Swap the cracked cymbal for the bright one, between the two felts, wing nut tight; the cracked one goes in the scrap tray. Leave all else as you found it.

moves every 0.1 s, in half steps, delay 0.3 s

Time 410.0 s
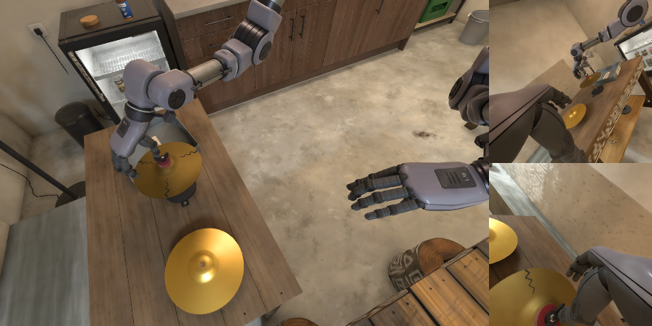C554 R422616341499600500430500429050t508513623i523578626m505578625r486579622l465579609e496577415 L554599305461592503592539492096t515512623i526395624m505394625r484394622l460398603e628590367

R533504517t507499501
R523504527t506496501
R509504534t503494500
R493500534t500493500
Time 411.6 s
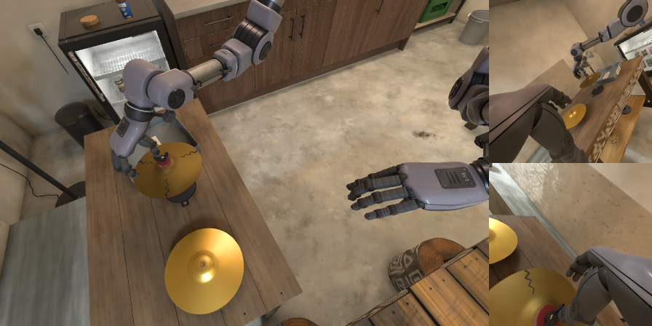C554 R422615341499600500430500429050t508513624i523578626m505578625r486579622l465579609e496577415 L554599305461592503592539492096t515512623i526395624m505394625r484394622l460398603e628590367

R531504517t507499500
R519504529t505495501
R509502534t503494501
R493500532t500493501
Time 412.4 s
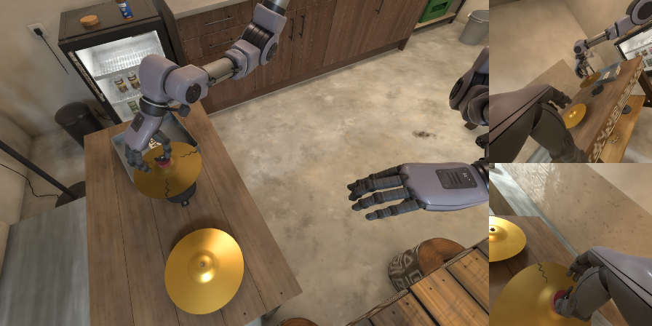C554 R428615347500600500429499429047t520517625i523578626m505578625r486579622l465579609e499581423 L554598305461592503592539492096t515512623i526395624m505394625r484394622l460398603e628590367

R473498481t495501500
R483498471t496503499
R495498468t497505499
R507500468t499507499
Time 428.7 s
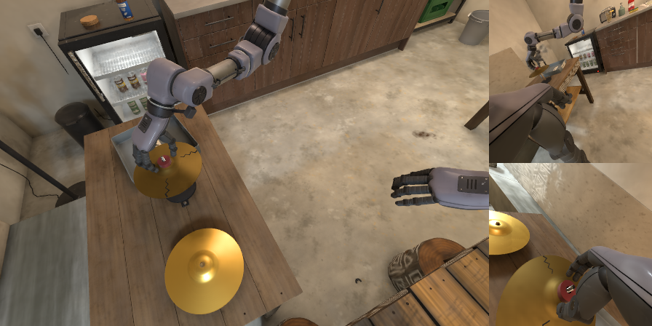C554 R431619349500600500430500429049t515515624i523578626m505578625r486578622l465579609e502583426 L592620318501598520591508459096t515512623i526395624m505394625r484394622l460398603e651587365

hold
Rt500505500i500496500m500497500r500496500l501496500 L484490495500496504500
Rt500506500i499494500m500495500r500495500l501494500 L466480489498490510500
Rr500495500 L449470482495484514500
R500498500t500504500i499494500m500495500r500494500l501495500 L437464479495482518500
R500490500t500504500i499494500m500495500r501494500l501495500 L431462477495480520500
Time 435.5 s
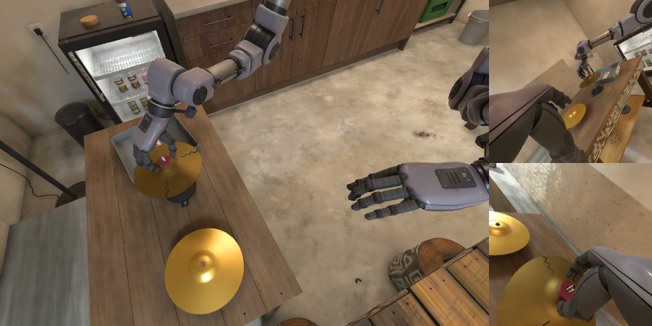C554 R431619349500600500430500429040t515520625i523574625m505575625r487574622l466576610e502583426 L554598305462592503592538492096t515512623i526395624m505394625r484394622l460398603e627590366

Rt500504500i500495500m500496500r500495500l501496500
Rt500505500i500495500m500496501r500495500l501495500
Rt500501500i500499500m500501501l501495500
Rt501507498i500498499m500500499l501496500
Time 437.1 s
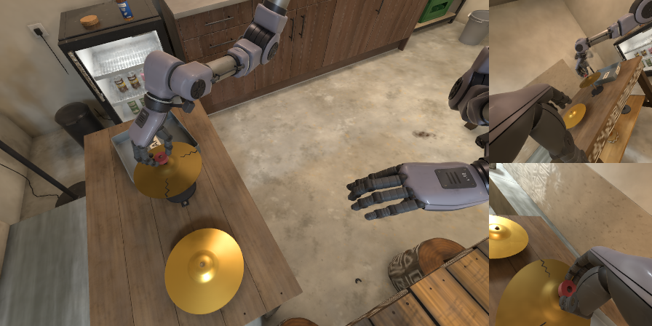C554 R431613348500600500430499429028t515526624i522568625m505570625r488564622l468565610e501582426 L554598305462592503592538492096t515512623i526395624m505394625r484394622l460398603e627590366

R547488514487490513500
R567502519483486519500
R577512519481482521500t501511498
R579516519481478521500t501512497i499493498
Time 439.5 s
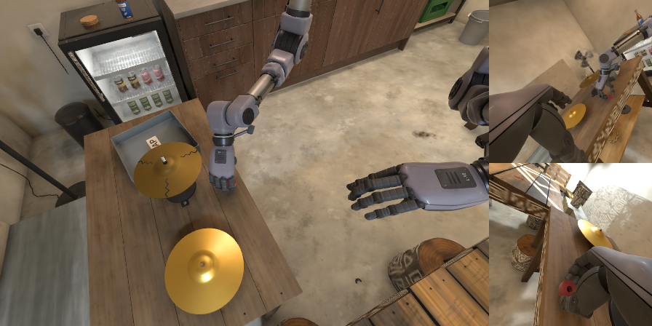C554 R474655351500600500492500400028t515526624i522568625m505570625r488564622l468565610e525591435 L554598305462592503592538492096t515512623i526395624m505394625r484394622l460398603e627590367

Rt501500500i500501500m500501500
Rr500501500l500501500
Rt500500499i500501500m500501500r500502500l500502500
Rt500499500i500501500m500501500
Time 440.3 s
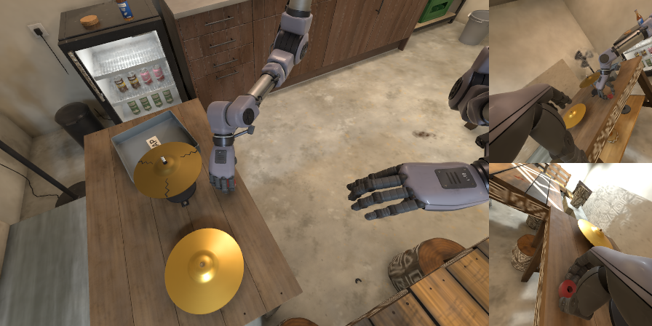C554 R474655351500600500492500400033t515523624i523570626m505572625r488566622l468567610e526591435 L554598305462592503592538492096t515512623i526395624m505394625r484394622l460398603e627590366

R515460515498518492500m500501500
R529462529499534484500
R534466542499548478500
R528468549497558472500
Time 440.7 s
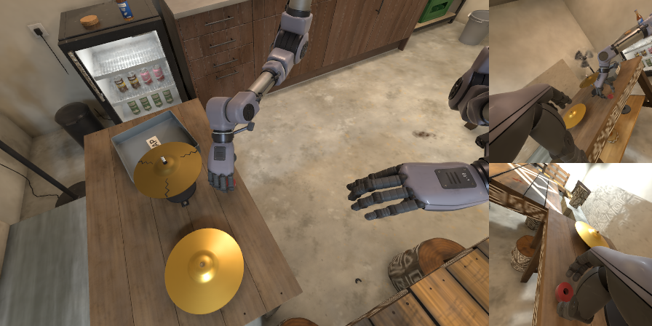C554 R475650352502600500487500401048t515516624i523578626m505579625r487577622l465578610e527591438 L554598305462592503592538492096t515512623i526395624m505394625r484394622l460398603e627590366

R516470551495560468500
R500472548495560466500
R486472545494558464500
R476474541494558464500
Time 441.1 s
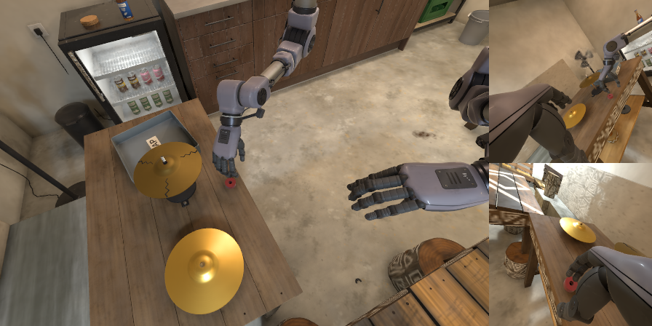C554 R482643362520598494451504413048t515515624i523578626m505578625r486578622l465579610e534591450 L554598305462592504592538492096t515512623i526395624m505394625r484394622l460398603e627590366

R468476539494554462500
R462478536494554458500
R454478536494552456500
R450480534494550454500
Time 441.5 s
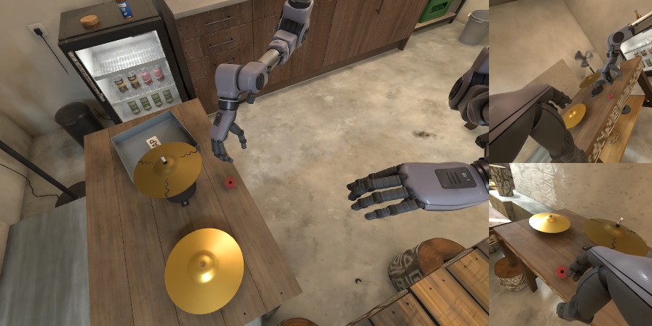C554 R478637370539589477423518439048t515515624i523578626m505578625r486578622l465579610e527589462 L554598305462592504592538492096t515512623i526395624m505394625r484394622l460398603e627590366

R447480530492548452500
R443482530494546450500
R441482527494546448500
R439484525494544448500
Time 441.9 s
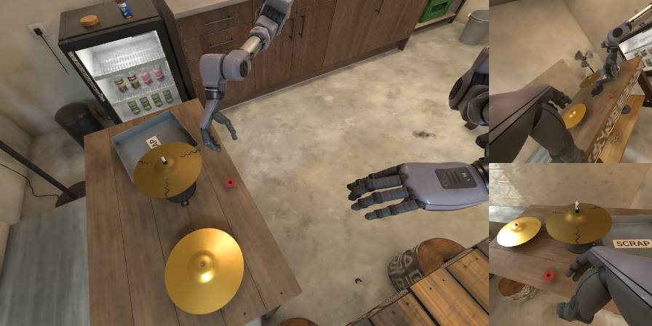C554 R469632376554572457416544468048t515515624i523578626m505578625r486578622l465579610e510580474 L554598305462592503592538492096t515512623i526395624m505394625r484394622l460398603e627590366

R437486525492542448500
R437490525490542448500
R435494523486544447500
R435498521484544449500
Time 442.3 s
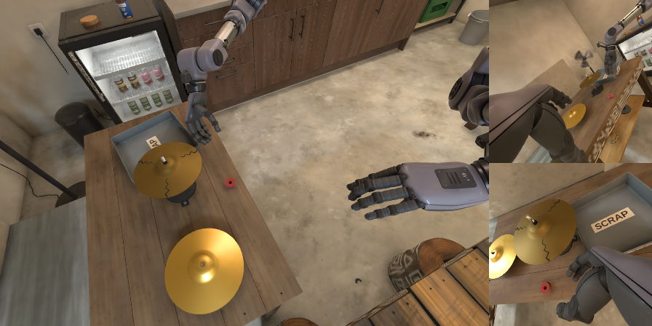C554 R456628381560547436432573490048t515515624i523578626m505578625r486578622l465579610e492568480 L554598305462592503592538492096t515512623i526395624m505394625r484394622l460398603e627590366

R439502519482542453500
R441506517478544455500
R443510518474546455500
R447512512472544459500
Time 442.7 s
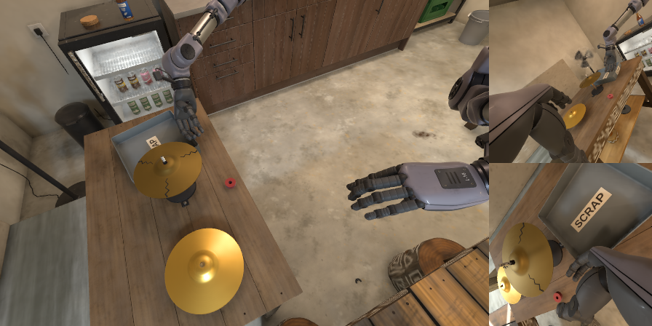C554 R442626384548519415462592498048t515515624i523578626m505578625r486578622l465579610e483560480 L554598305462592503592538492096t515512623i526395624m505394625r484394622l460398603e627590366

R454514492472540463500
R465516472473534469500
R482512459481520481500
R496506460490508494500
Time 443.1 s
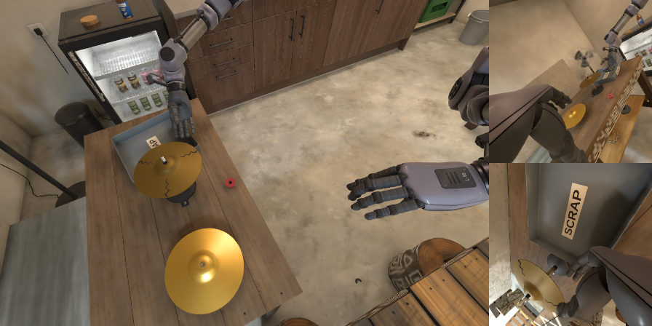C554 R429627386520490403489599487048t515515624i523578626m505578625r486578622l465579610e482563474 L554598305462592503592538492096t515512623i526395624m505394625r484394622l460398603e627590367

R501502474
R502500490500500500500
R500500500
hold
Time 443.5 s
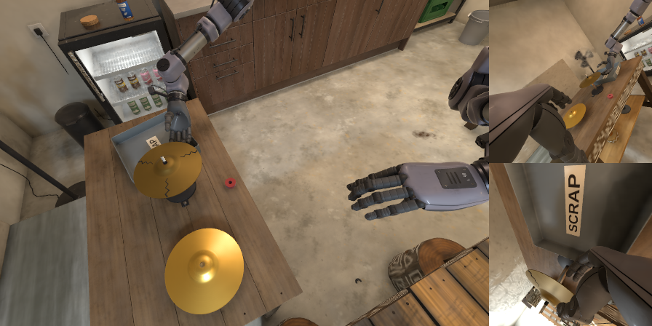C554 R427628378510479403496598478048t515515624i523578626m505578625r486578622l465579610e483568466 L554598305462592503592538492096t515512623i526395624m505394625r484394622l460398603e627590367

R500500498t500503500i500498500m500498500r500498500
R501500486t500506500i499494500m500495500r500495500l501496500
R501500474
R501500466t500505500i499494500m500495500r500495500
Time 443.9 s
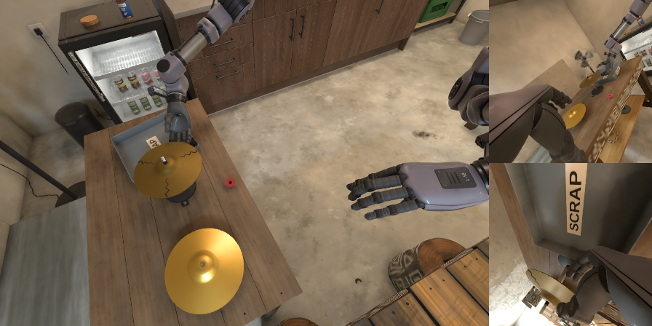C554 R427629378510479403497598479046t515517624i523577626m505577625r487577622l465579610e483568466 L554598305462592503592538492096t515512623i526395624m505394625r484394622l460398603e627590367

R504500464t500504500i499494500m500495500r500495500l501497500
R501502468t500504500i499494500m500495500r500495500l501496500
R501500472t500504500i499494500m500495500r500495500
R501500482t500504500i499494500m500495500r500495500l501496500
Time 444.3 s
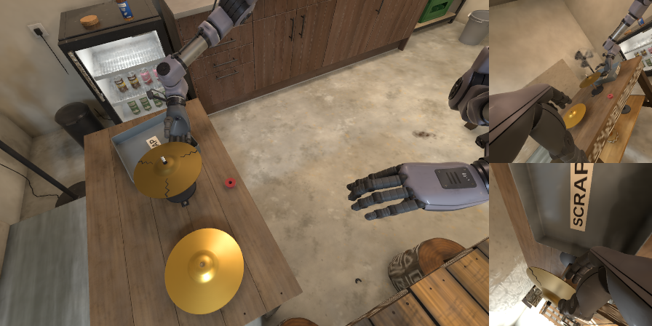C554 R427629372510479403497598479034t515522624i523571626m505572625r487572622l466575610e484570462 L554598305462592503592538492096t515512623i526395624m505394625r484394622l460398603e627590366

Rt500504500i499494500m500495500r500495500l501496500
Rt500504500i499493500m500495500r500495500l501496500
Rt500505500i499493500m500495500r500495500l501495500
Rt500505500i499493499m500495500r500495500l501495500
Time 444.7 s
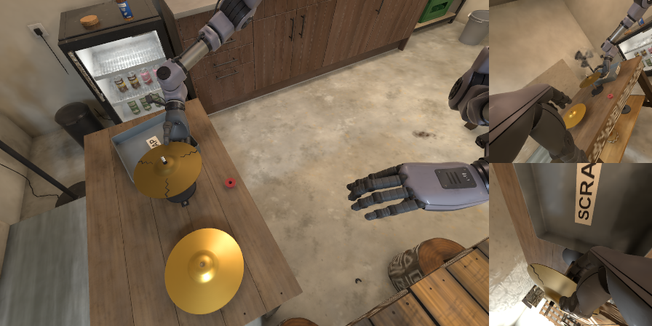C554 R428629367510479403496598479023t515527624i522563626m505566625r488566622l467570610e484571459 L554598305462592503592538492096t515512623i526395624m505394625r484394622l460398603e627590366

Rt500505500i499493499m500495500r500495500l501494500
Rt500505500i499494500m500495500r500495500l501494500
Rt500505500m500495500r500495500l501494500
Rt500505500m500495500r500495500l501494500
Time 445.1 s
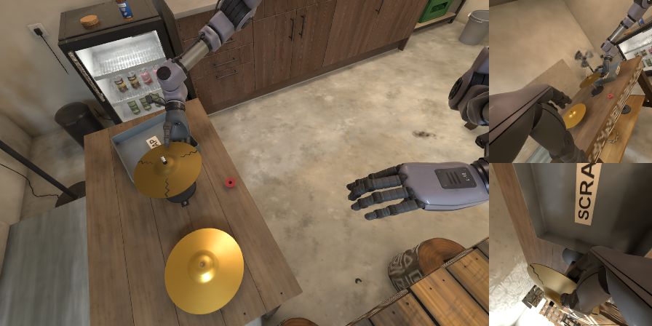C554 R428629368510479403497598479010t515532625i521555625m505560625r488560622l468564610e484571459 L554598305462592503592538492096t515512623i526395624m505394625r484394622l460398603e627590367

Rt500505500m500495500r500495500l501494500
Rt500502500i500497499m500498500r500495500l501493500
Rt501511496i499490496m500498498r501493500l502492499
Rt503522491i499484494m500496497
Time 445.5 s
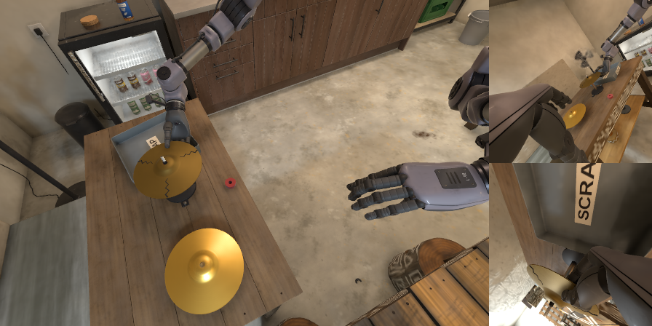C554 R428629368510479403497598479001t515537625i521552626m505554626r489554622l470557610e484571459 L554598305462592503592538492096t515512623i526395624m505394625r484394622l460398603e627590366

Rt504530485i498480491m500494496r500495498
Rr501493497
R500498500t504529486i498480491m500495498l500499500
R500490500492498502500i498479490r500494497
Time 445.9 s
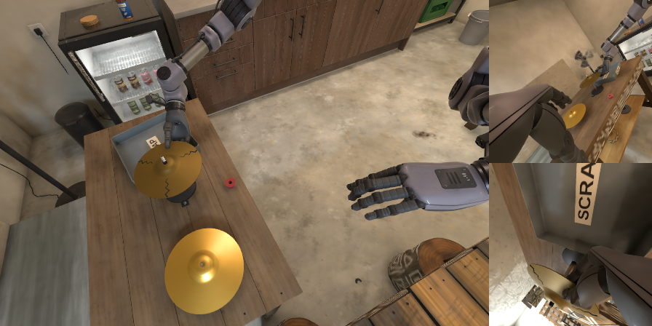C554 R428629368510479403496598479000t515539624i521551626m505551624r489549623l471549609e484571459 L554598305462592503592538492096t515512623i526395624m505394625r484394622l460398603e627590366

R500480498484498505500
R498468496484498505500
R500462498490498504500
R500456498492498502500
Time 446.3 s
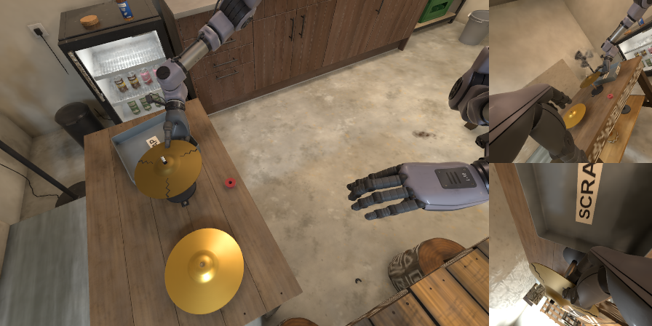C554 R428627368511474404495596474000t515539624i521551626m505550624r489548622l472549609e484571459 L554598305462592503592538492096t515512623i526395624m505394625r484394622l460398603e627590366

R500456498494500502500
R500452498494500502500
R496446502494500502500
R485436517500504502500
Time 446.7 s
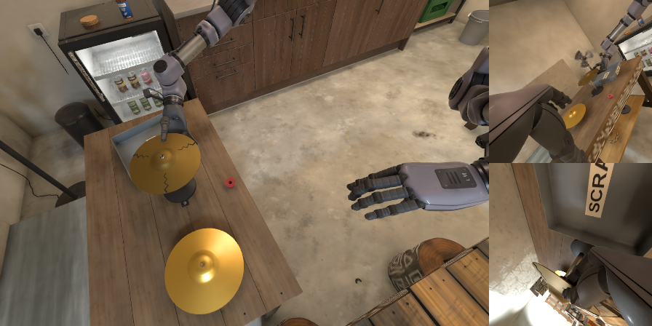C554 R428618367512469406493595468000t515538624i521551626m505550624r489548622l472548609e483568464 L554598305462592504592538492096t515512623i526395624m505394625r484394622l460398603e627590366

R475430533510508502500
R464438550520512501500
R457454558526514499500
R455468562528516497500
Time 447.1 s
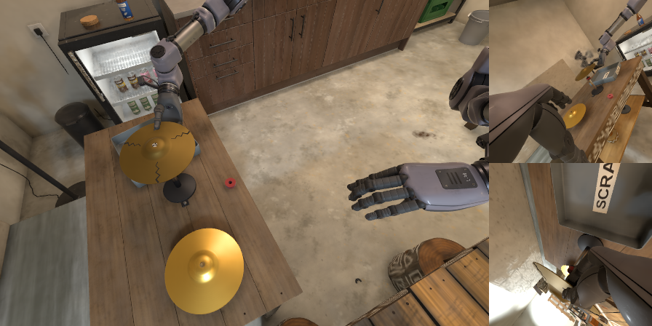C554 R425605371510471405491595470000t515538624i521551626m505550624r489548622l472548609e478559474 L554598305462592504592538492096t515512623i526395624m505394625r484394622l460398603e627590366

R455478562530516497500
R455490560530516499500
R455502558530516499500
R455522560530516499500
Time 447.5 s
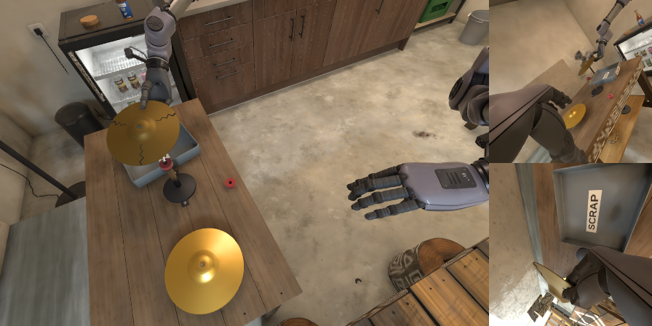C554 R415599383499492400490599492000t515538624i521551626m505550624r489548622l472548609e470537485 L554598305462592504592538492096t515512623i526395624m505394625r484394622l460398603e627590366

R455540558528516499500
R464558548522514499500
R475566533514510499500
R485564519508506500500
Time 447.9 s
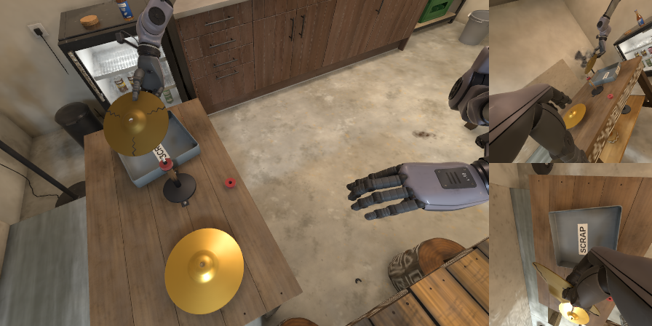C554 R405604396488514402490598515000t515538624i521551626m505550624r489548622l472548609e468530486 L554598305462592503592538492096t515512623i526395624m505394625r484394622l460398603e627590366

R494550506
R498528502500502500500
R500510500
R500500500
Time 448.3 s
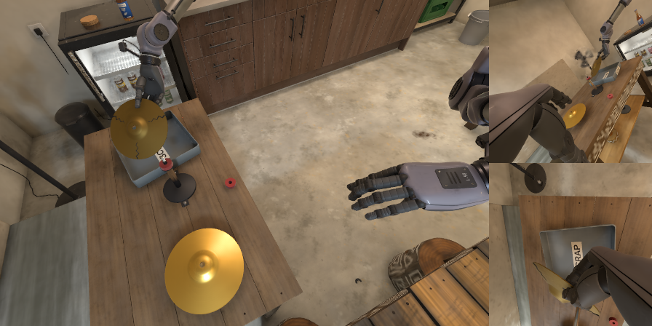C554 R401616401484521404491597523000t515538624i521551626m505550624r489548622l472548609e474546484 L554598305462592503592538492096t515512623i526395624m505394625r484394622l460398603e627590367

hold
hold
hold
R504514504
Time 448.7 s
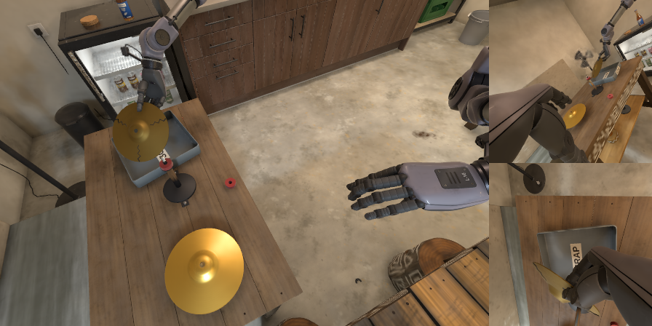C554 R401617401483521404491597523000t515539624i521551626m505550624r489548622l472548609e474547483 L554598305462592503592538492096t515512623i526395624m505394625r484394622l460398603e627590366

R508532506
R508544504498500500500
R504546498
R498544494
R498542490
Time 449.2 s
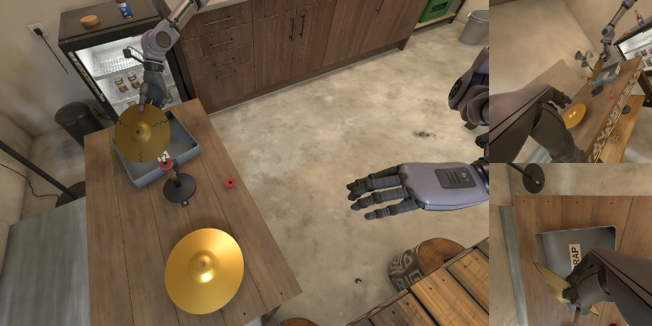C554 R403622402483521404491597523000t515539624i521551626m505550624r489548622l472548609e477552482 L554598305462592503592538492096t515512623i526395624m505394625r484394622l460398603e627590366

R498532490
R498524492
R498512496
hold
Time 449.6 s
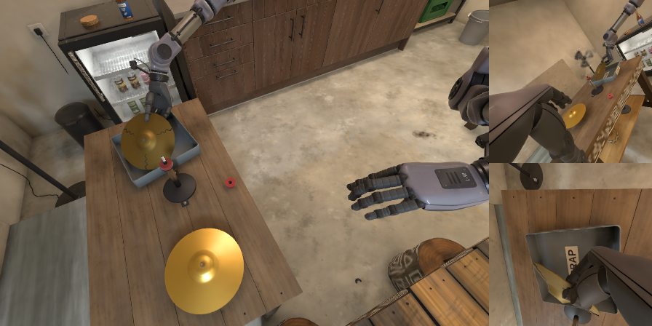C554 R403631400483521404491597522000t515539624i521551626m505550624r489548622l472548609e480560475 L554598305462592503592538492096t515512623i526395624m505394625r484394622l460398603e627590367

hold
R500500502504500500500t503523490i499485494m500497499r500497499
R500502502506500498500t501508497i500495498m500499499r500499500
R500502502506502498500t500499500i500501500m500501500r500501500
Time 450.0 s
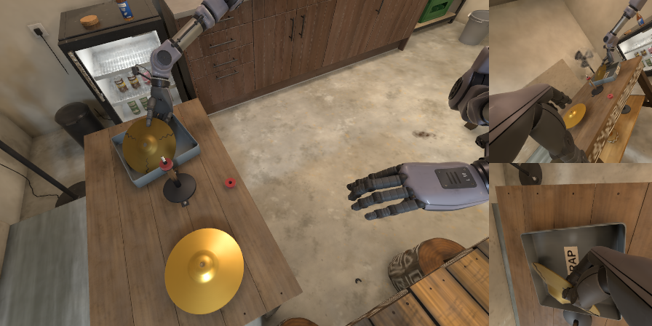C554 R403634399483521404491597522000t515539624i521551626m505550624r489548622l472548609e480562473 L554598305462592503592538492096t515512623i526395624m505394625r484394622l460398603e627590367

R500502500506502498500l500501500
R500502500508500498500m500501500r500501500l500502500
R500502500508500498500t500501499i500505501m500502500r500501500
R500498500506502498500t500499499i501506501m500504500r500504500l499504500
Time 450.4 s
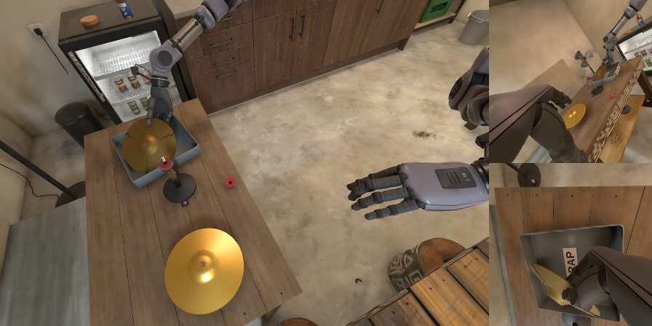C554 R403634400483525405492596526000t515536625i521550625m505550624r489549622l472548609e480562473 L554598305462592503592538492096t515512623i526395624m505394625r484394622l460398603e627590366

R500498500506502498500t500495499i501509499m500508501r499509499l498510501
R500496500506500498500t500491500i502518499m500511501r499512499l498512500
R500496500506500496500t500489500i502521497m500513501r499514500l497514500
R500496500508502496500t500489501i502523497m500513501r499515501l498509500
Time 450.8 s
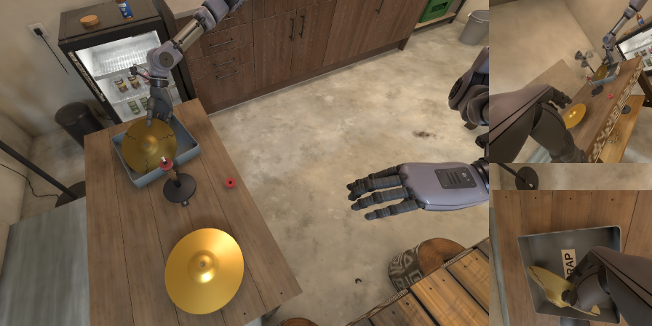C554 R403634400482530406494595531003t515535624i521552626m505553624r489552622l471551609e480562473 L554598305462592503592538492096t515512623i526395624m505394625r484394622l460398603e627590366

R500496500508502498500t500489500i501513499m500513500r499513500l498512500
R502498498510500498500t500489500i501506501m500512500r499510500l498512500
R502502500512500497500t500489500i500503502m500512500r499511500l497515500
R500502498514502495500t500488500i500505501m500514499r499511500
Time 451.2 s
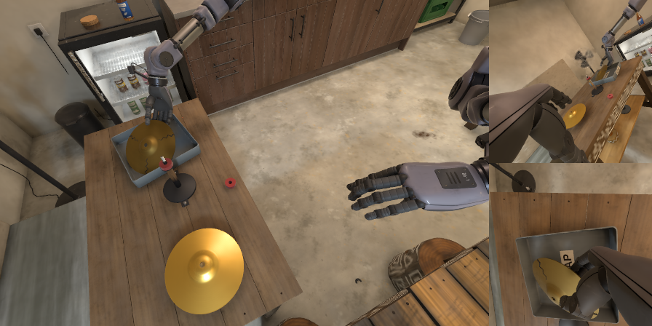C554 R403634400482535408496593537035t515523624i523576624m505570625r487569622l468567609e480562473 L554598305462592503592538492096t515512623i526395624m505394625r484394622l460398603e627590367

R500504500514502495500t500488500i501509501m500511500r499512500l497512499
R500502498514502495500t500488500i501512500m500510500r499512500
R500504500516502495500t500488500i501514499m500508500r499511500l498507499
R498504498516502497500t500489500i501514499m500509500r499511500l499506498
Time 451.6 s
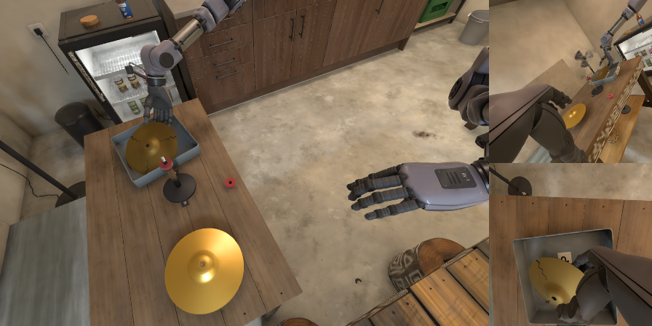C554 R403635400483544412498589545060t515510624i524584625m505586625r486582622l464583610e480564470 L554598305462592503592538492096t515512623i526395624m505394625r484394622l460398603e627590367

R500504498514500497500t501489499i501512499m500511500r499510500l498508497
R500504498514500495500t501491499i501511498m500511501r499508500l498508496
R498506500516502495500i501507497m500508500r499507500
R498508496516502495500l499507497
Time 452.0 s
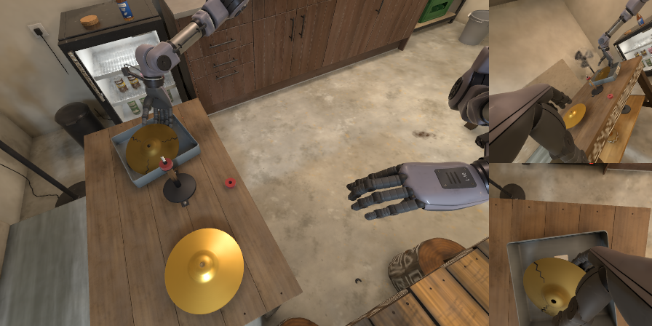C554 R403636400483554418501584555090t514495624i526602624m505597625r485597622l462592608e480566465 L554598305462592503592538492096t515512623i526395624m505394625r484394622l460398603e627590367

R500510496516502495500i500501499r500505500
R500510496514500495500i500501499r500502500
R498510496514500495500i500500499
R498510496514502497500r500499500
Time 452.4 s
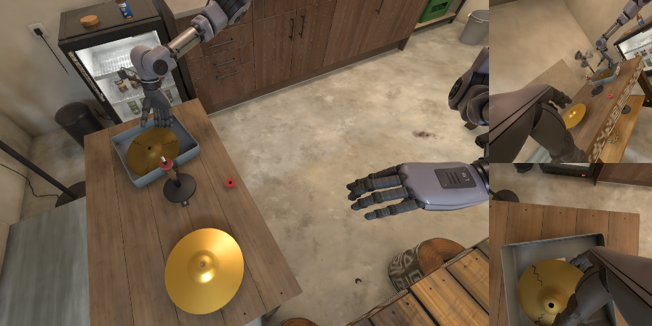C554 R403638400485563424505577564096t515488623i526609623m505606625r484605622l461600605e480568458 L554598305462592503592538492096t515512623i526395624m505394625r484394622l460398603e627590367

R498512494516502497500i500501499
R500512496514500495500i500501499
R498510494512500495500m500499500
R498508496510500496500
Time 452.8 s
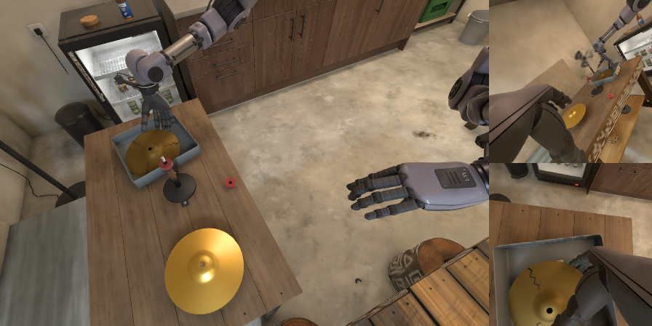C554 R403640400487572432508570571096t515488623i526606624m505607625r484607622l460602603e480569449 L554598305462592503592538492096t515512623i526395624m505394625r484394622l460398603e627590367

R498508496508500496500i500502499
R498510498508502496500
R498510496508502496500i500502499
R498508496508500498500
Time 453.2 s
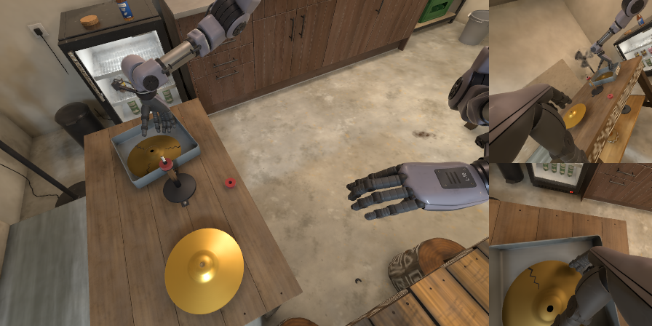C554 R403642399489578438510563577096t515488623i526604625m505606625r484607622l460602603e479569441 L554598305462592503592538492096t515512623i526395624m505394625r484394622l460398603e627590367

R500508498508500498500
R500508500506500496500
R500504502
R500500504502500498500
